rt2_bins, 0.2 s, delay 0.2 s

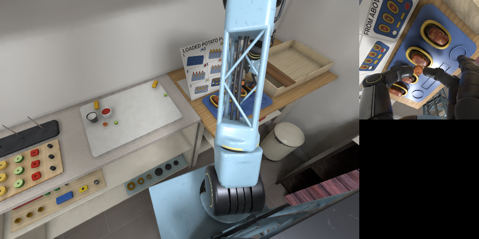R 556 -414 97, 1 0 -100, -77 -64 0, 19, tips 0 -25 157, 30 100 174, 0 18 160, -30 99 174. Camera 8 178 761, 54 -20 -82, -35 -94 0

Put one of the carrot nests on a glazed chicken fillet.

0 128 128 128 128 128 127 247 128 128 128 128 128 128 128 128 128 128 128 128
